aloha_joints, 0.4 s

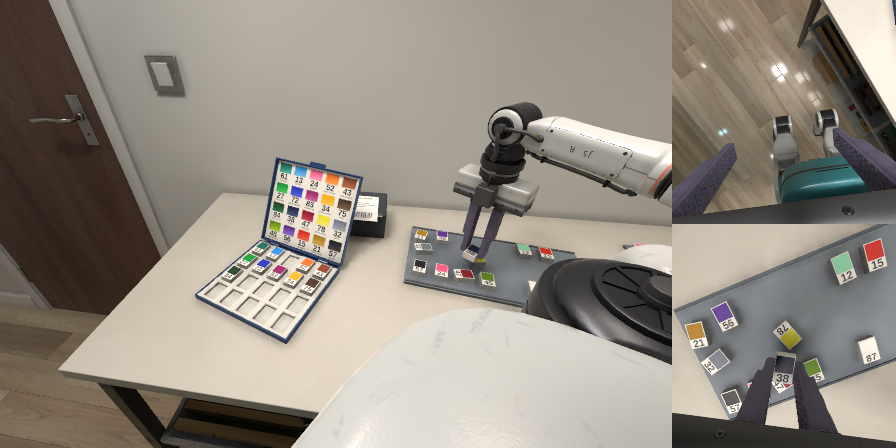R joints 90 123 -88 101 -90 93 80, 165 -644 70, -1 -1 -100, -98 20 1, 25. L joints 139 32 -91 111 -43 98 -98, 288 101 318, 0 0 -100, 0 -100 0, 128. Torso joints 291. Base. Head -55 35. Camera 120 -72 477, 47 -67 -57, -82 -57 0
[2.417, 0.564, -1.588, 1.930, -0.743, 1.714, -1.718, 1.00, 1.574, 2.150, -1.530, 1.765, -1.574, 1.620, 1.388, 0.20, 0.291, 0.000, 0.000, 0.000, -0.960, 0.610]

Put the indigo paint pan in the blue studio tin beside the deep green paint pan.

[2.417, 0.565, -1.588, 1.931, -0.743, 1.713, -1.718, 1.00, 1.577, 1.934, -1.531, 1.906, -1.560, 1.612, 1.666, 0.16, 0.291, 0.000, 0.000, 0.000, -0.958, 0.610]
